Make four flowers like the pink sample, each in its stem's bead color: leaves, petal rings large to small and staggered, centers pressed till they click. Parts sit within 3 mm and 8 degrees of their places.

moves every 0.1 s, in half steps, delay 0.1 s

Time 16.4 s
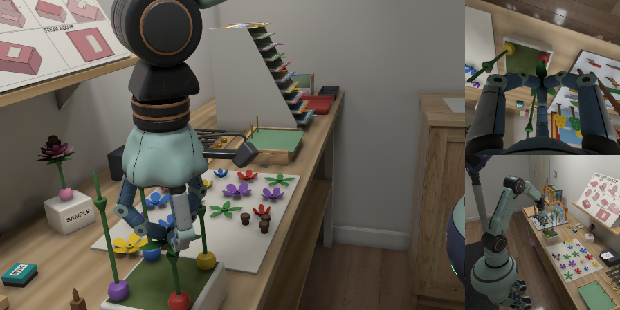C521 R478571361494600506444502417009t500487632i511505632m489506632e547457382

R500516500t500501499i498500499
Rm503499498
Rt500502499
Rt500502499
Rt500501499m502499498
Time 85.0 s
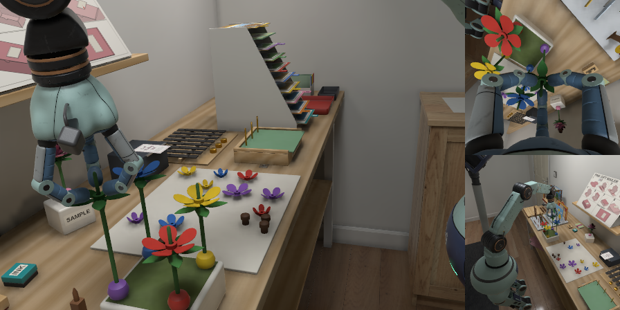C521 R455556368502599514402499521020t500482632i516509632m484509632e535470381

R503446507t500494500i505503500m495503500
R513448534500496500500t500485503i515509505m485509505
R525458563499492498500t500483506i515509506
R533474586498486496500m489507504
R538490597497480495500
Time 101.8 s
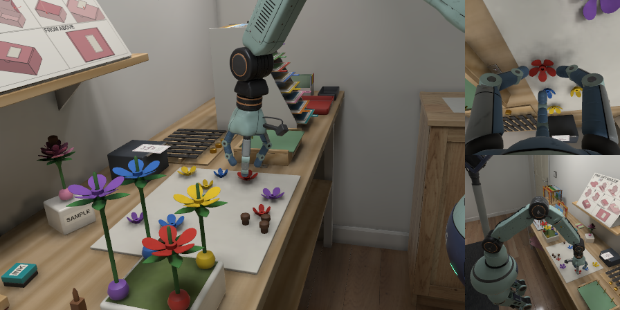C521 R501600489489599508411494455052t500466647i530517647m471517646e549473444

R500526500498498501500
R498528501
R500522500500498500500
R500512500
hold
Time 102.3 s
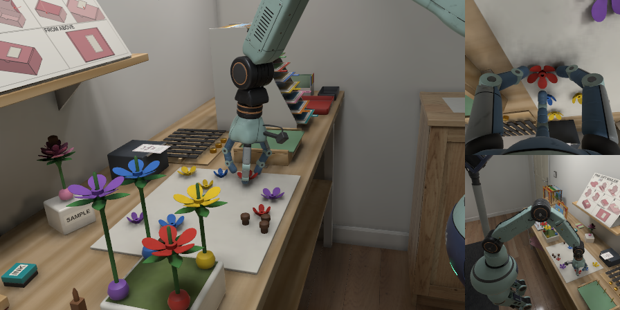C521 R501605489489599507412493453052t500466647i530517647m471517646e547477445

Rt500506499i496497500m504498500
hold
Rt500506500m504498500
R500502500t500505500i495497500m504497500
Rt500499500i495497500m504497500
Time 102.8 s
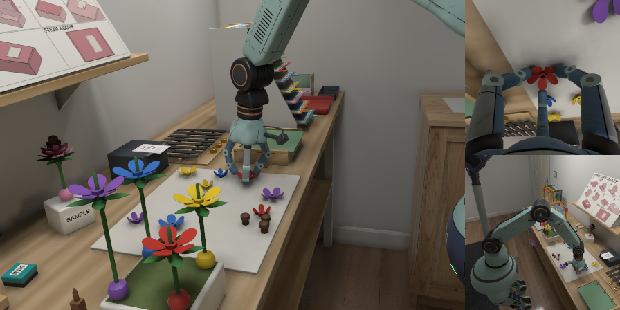C521 R501605489489599507412493453044t500472646i528516647m474515647e547477445

Rt500501499i498499499m501499499
Rm500500499
hold
hold
R500500500
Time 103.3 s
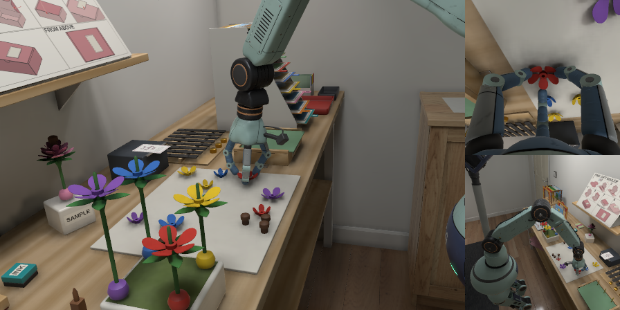C521 R501606489489599507412493453042t500472646i527516646m475515646e547477445

R500498500i499499500
R500490500
R500482500
R500468500
R500456500
R500458500
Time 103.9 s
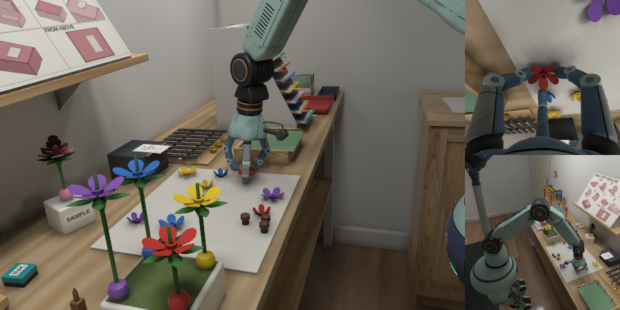C521 R501600489489599507412493453042t500472646i526515646m475515646e549472443

R500466500
R500482500
hold
hold
hold
R495490476500498500500
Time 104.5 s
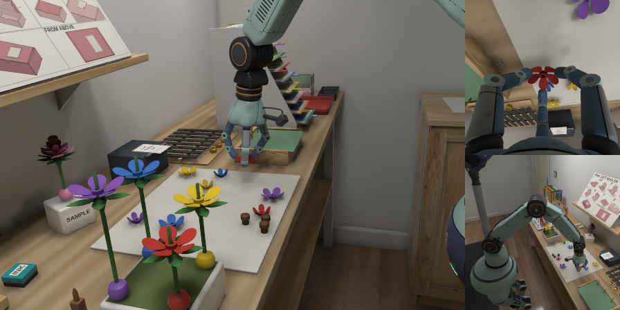C521 R501594489489599507412493453042t500472646i526515646m475515646e551470442

R490478450500494500500
R485464425500490500500
R482458409500484500500
R482454405502478499500
R482452405502476499500
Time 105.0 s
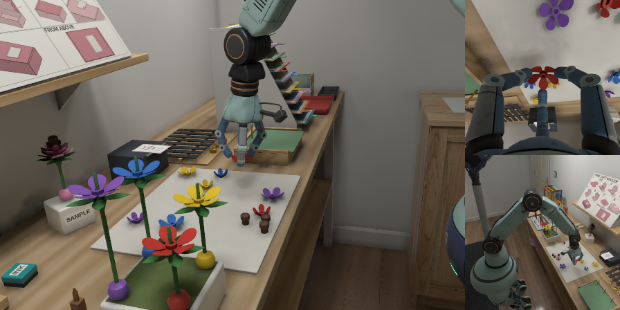C521 R497586471488599506417493445042t500472646i526515646m475515646e553460429

R482450405500474500500i500499500
R483452406500470500500
R480452405500468500500
R480450405500468500500
R483452406500468500500
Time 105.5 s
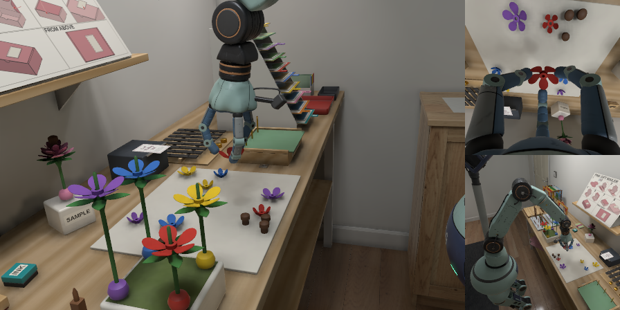C521 R492573445486599505435495424042t500472646i527515647m475515646e559450415

R482452405500468500500
R480456405500466500500
R482458405500466500500
R481458403498466501500
R481460401498466501500
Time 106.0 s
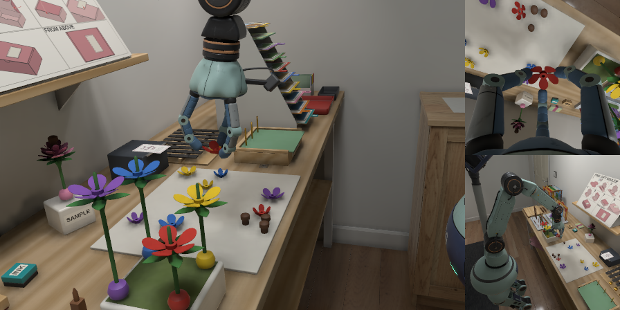C521 R488560419485599502462496408042t500472646i527515647m475515646e565445404

R481464401500468500500
R481470401500470500500
R480476399498472501500
R479480397498472501500
R480488395500474500500
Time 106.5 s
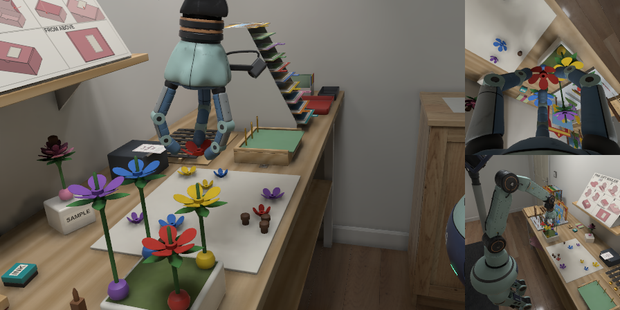C521 R482552392485599497490496401042t500472646i527515647m475515646e565444397

R480496395501478502500
R482504398499482503500
R484512408498488501500
R486514432498494501500
R491512456
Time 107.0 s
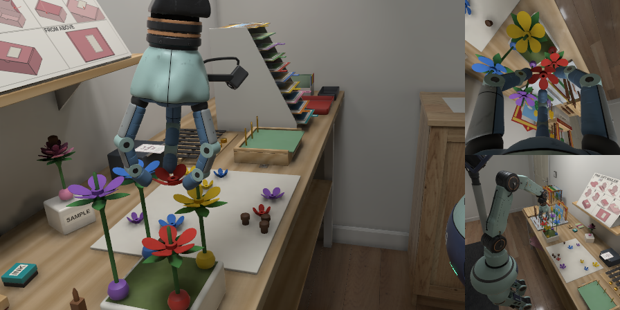C521 R478552367485599496507497400042t500472646i527515647m475515646e560447390

R497506479
hold
hold
hold
hold
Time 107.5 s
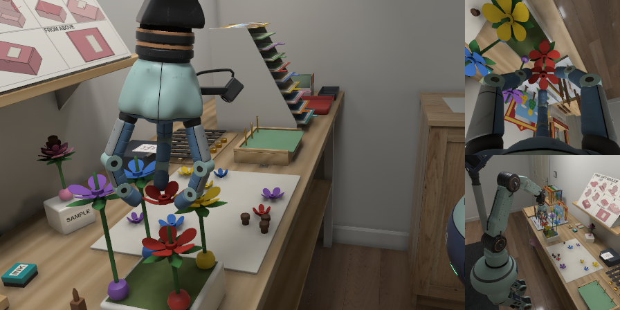C521 R476553361484599495507496400042t500472646i527515647m475515646e558448387

hold
hold
R500516500
R500530500499500498500
R498532501
R500526500
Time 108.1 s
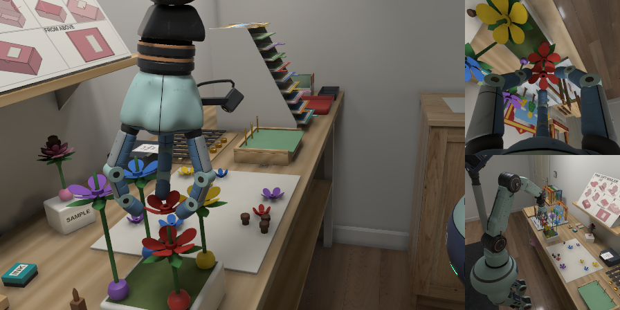C521 R476558361485599495507496400042t500472646i527515647m475515646e556450387

R502518499
R500514500i499499500
R500514500
R500516500
R500520500t500501500
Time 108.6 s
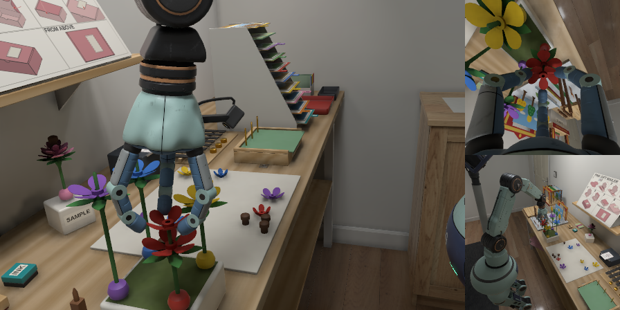C521 R476563361485599495507496400042t500472646i527515647m475515646e554451386

R500524500
R500516500
hold
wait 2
R500498500
R500496500t500499500i501501500m499501500
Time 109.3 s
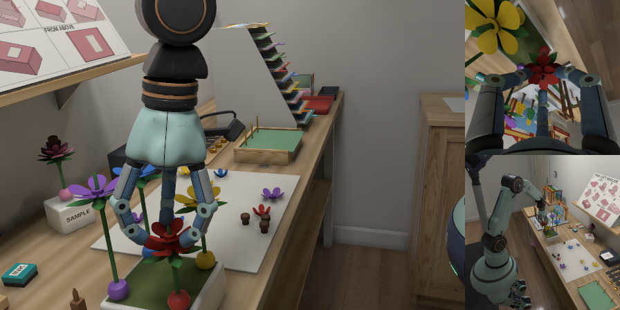C521 R476566361485599495507496400042t500472646i527515647m475515646e552452386

R500494500t500496500i503502500m497502500
R500486500
R502472504500502500500t500500501i499500499m499500500
R507458521499506498500t500506499i493496498m506496499
R518448543498510496500t500503500i496498500m503498501
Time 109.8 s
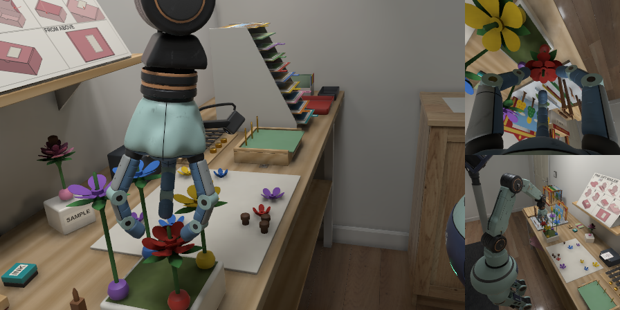C521 R477561362485599495506496400047t500470647i528516646m473516646e556450387

R524454562497520493500i500500501m500500501
R527468571498530490500t500504499i496498499m504497499
R527482571497534488500t500499500i499499500m500499500
R526494570495536489500t500499500
R524504566493536490500m499501501
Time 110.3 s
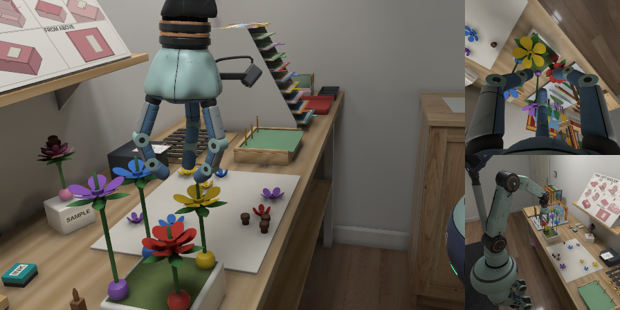C521 R484552379491599494482492402037t500474646i523513646m477513646e563445395

R523512560492536488500
R522518556492536488500
R521522554491534491500
R520524552492534493500
R518526549492536493500
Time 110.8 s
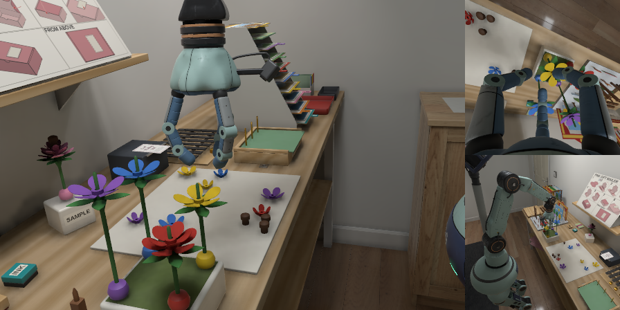C521 R489555393497599488452489413039t500472646i524513646m476514647e564445400

R517528547490536493500
R517530547489536494500
R519532546489536494500
R518532544489534494500
R517534545489534496500
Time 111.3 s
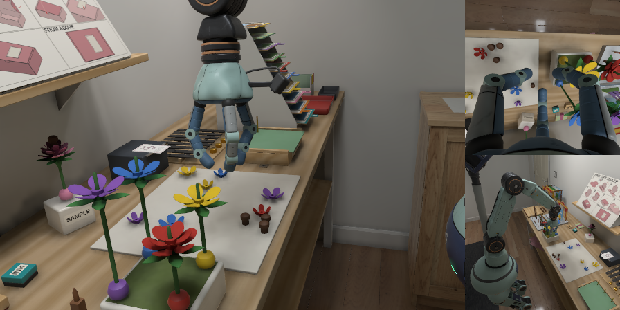C521 R494563406498598479425485436039t500472646i524513646m476514647e562447406

R518536543490534498500
R518536543488536499500
R518538543488536499500
R518540544488536499500
R518540544488534499500
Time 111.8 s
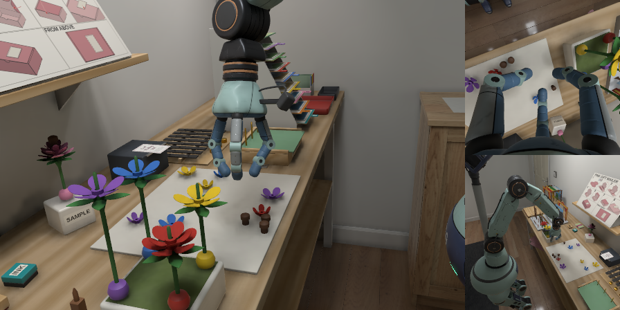C521 R499574419491595469407481469039t500472646i524513646m476514647e559451416

R521544545487534501500
R522546547488536503500
R522550552490536502500
R523554553490534502500
R524558557491530504500
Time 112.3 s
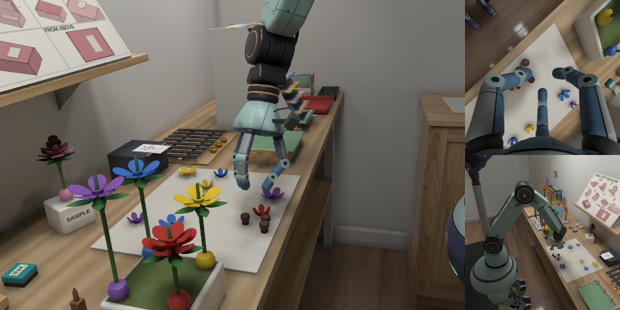C521 R505587432478591464403478504039t500472646i524513646m476514647e555457428

R524558557493524503500
R518546544496514502500
R512532530498506501500
R507516515
hold
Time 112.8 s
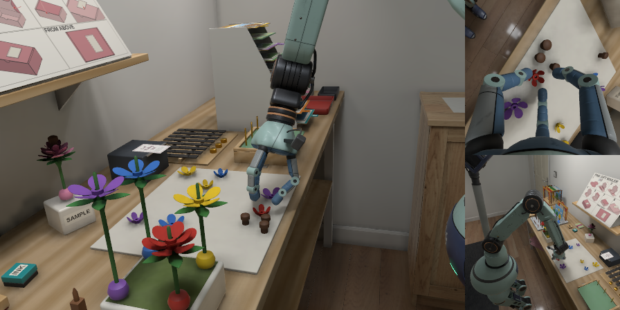C521 R509599443471588463405477520039t500472646i524513646m476514647e553465439

hold
hold
hold
R497508497500496500500
R493516494500492500500
R491518495500494500500
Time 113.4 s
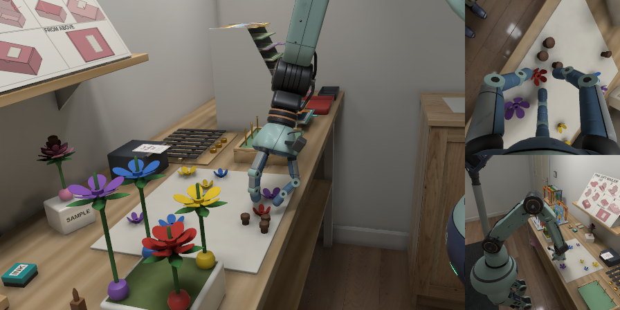C521 R509600443471588462404477518039t500472646i524513646m476514647e552467439

R494516496500496500500
R497516497
R499514498
R500508500
hold
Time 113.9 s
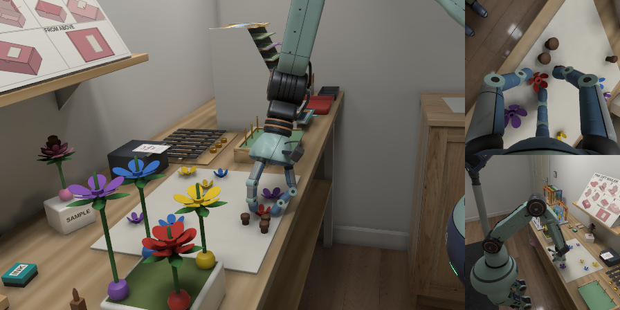C521 R508604442472588462404477516039t500473646i524513646m476514647e550470441

R500502500t500504501i496498501m505497500
hold
Rt500504500i496498500
Rt500506500i495497500m504497500
Rt500502499i498499499m502499499
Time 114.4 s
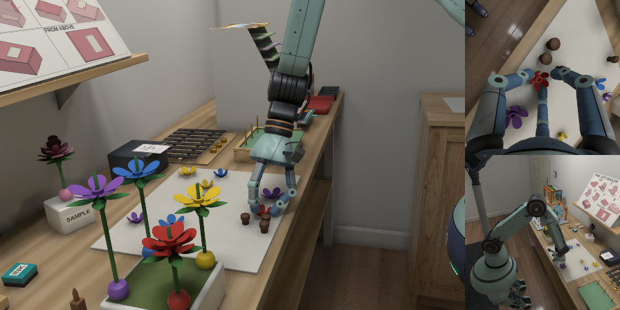C521 R508604442473588462404477516030t500476647i520511647m481512647e550470441

hold
R498500501
R498492501m501498499
R500482500
R503468503
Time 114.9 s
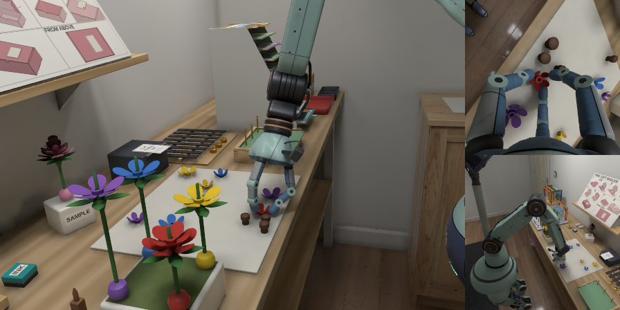C521 R508603442472588462404477516029t500476646i518510646m481512647e551468440

R506458508
R510462513
R512474516
R508488512
hold
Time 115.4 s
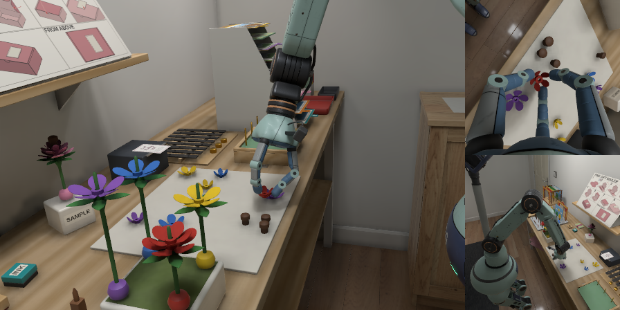C521 R510594446472588462404477516029t500476646i518511646m481512647e556463438

R500500500
hold
R498498496
R490490478
R482478456500498500500
R472462436500496500500
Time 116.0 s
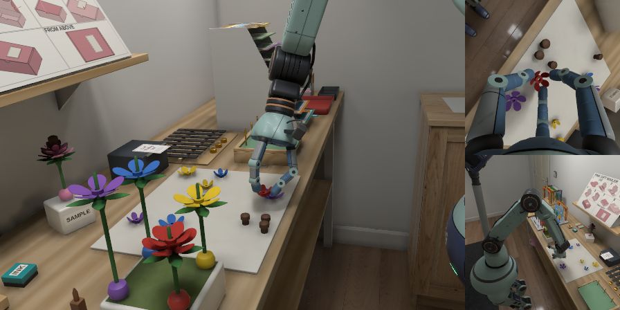C521 R508592441473588462404477515029t500476646i518511646m481511647e555461435

R465450424500494500500
R466440421500492500500
R466436423500490500500
R467434425500490500500
R466434426500490500500
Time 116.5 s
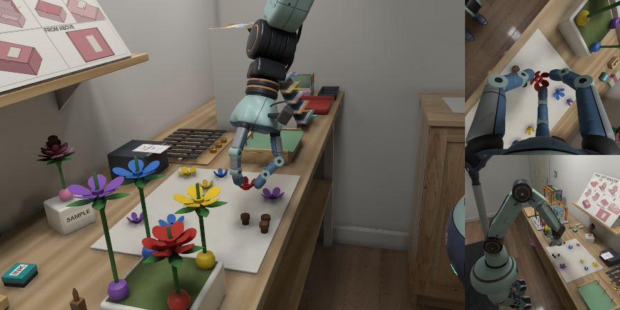C521 R499576420476589461403477508029t500476646i519511646m481511647e560451419

R466434426500490500500
R466436427498490501500m500498500
R466436423497490499500
R464440422499490498500
R462446418500490500500m501499499
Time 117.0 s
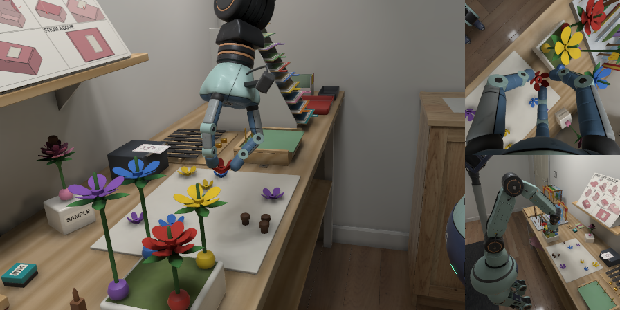C521 R490558399480589459402478498029t500476646i519511646m481511647e565445407

R462454414498490501500
R460466408498490501500
R460484408498492501500
R461508412498494501500
R466526421500496500500
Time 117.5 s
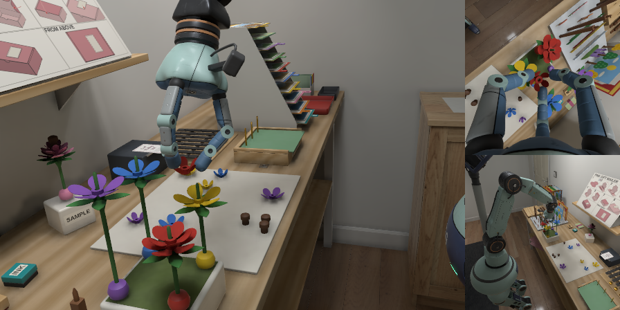C521 R479552375484589457403478490029t500476646i519511646m481511646e561447400

R474528444
R484522466
R493512485
hold
hold
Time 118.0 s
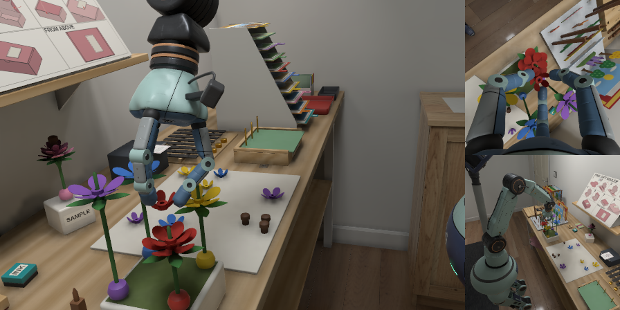C521 R475557366484589458403478490029t500476646i519511646m481511646e555450397

hold
hold
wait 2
R506504489498498501500
R510508478
R509508476498498501500
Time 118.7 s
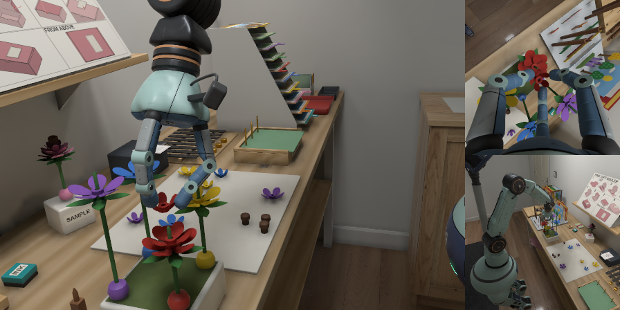C521 R476557365484589457403478489029t500476646i519511646m481511646e555450397

R507508481
R504510489
R503510497
R502510499
R500510500
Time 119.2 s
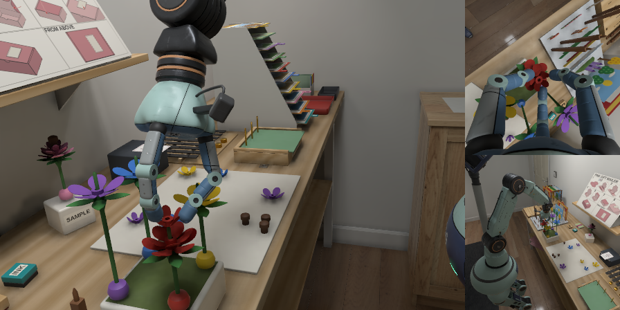C521 R477560361484588456403477489029t500476646i519511646m481511646e555450396

R500512500
R500512500
R500508500
hold
hold
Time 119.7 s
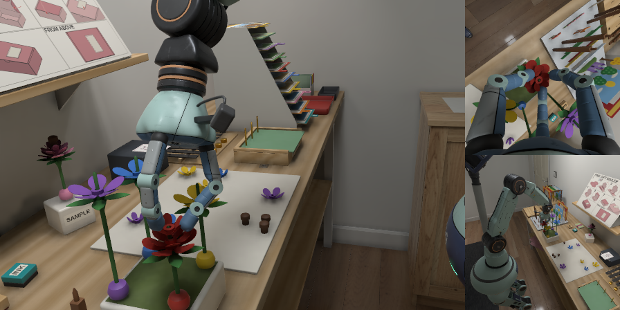C521 R477563361484588456403477489029t500476646i519511646m481511646e553451395

hold
Rm501500500
R500498500t500499500m501500500
Rt500498500i502501500m498501500
Rt500496500i503502500m496501500
Ri503502500
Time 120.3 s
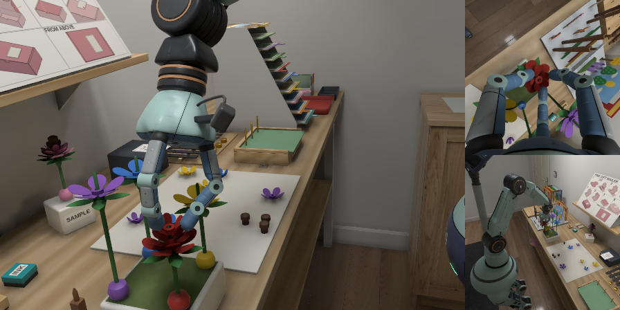C521 R477562361484588456403477489031t500475646i519511646m480512646e554451395

Rt500499500i503502500m497501500
hold
Ri502501500m499501500
hold
R500498500
R500492500t500499500
R500480500
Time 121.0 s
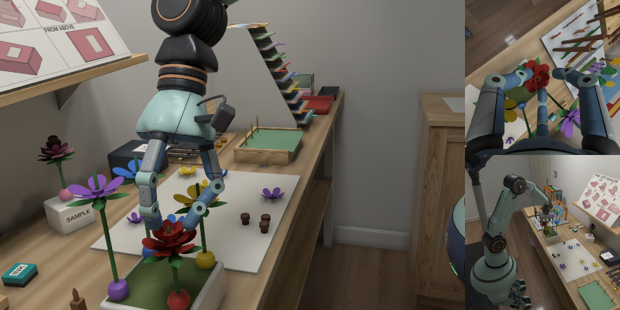C521 R477562361484588456403477489038t500473646i523513646m476514647e554451395

R507464510502498499500t500501500i499499500m502499500
R521444526502496499500t500506499i494497498m507496498
R533432542504492498500t500501500i499499500m502499500
R540428554507488497500t500505499i494496498m506496498
R543438564512484497500t500501500i500500501m501500500
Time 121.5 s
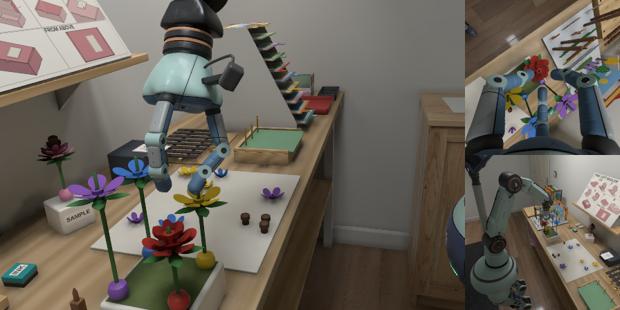C521 R483548368487590457404478484031t500476646i521512645m480511646e565444398

R545450574514480496500t500505498i495497498m506497497
R543472584515478495500t500498501i502502502m497502502
R533502590516478497500t500498501
R518534586518476496500m496502502
R500560577518476496500
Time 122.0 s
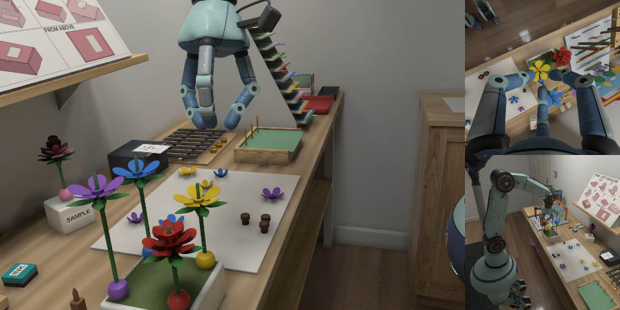C521 R493541390496594468408483464030t500477646i520512647m480512647e571442402

R483576567519474498500
R471584556518474501500
R464586545518476501500
R456586538519476502500
R449588532517476503500
